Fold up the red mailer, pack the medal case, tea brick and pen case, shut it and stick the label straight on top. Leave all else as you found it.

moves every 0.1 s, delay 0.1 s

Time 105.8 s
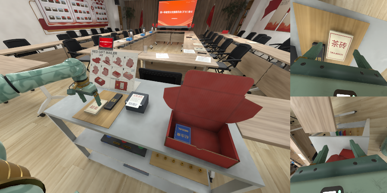C538 R629567287512589544476546414069e634536193 L425596362500600501405500531099e384540300 E526538

L498521505
L499525504499499500500
L500522501
L500517500
L499513499
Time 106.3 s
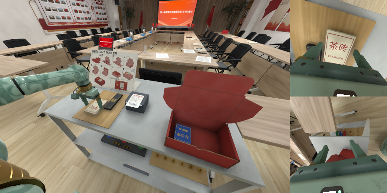C538 R629567287512589544476546414069e634536193 L424605363500600499405500531099e386541302 E526538

L499507500
hold
hold
hold
L501500499500500500479
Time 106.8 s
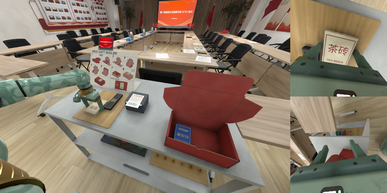C538 R629567287512589544476546414069e634536193 L424609363500600500405500531099e386541302 E526538

L502500499
hold
hold
L500500499500500500493
L500500499500500500504
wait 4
L504475498
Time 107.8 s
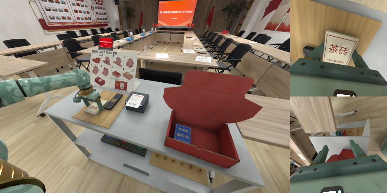C538 R629567287512589544476546414069e634536193 L425609363500600500405500531085e386541302 E526538

L509451496
L522443490501501500500
L535453484500501500500
L548469480e512491515
L555483477499501500500e515489518
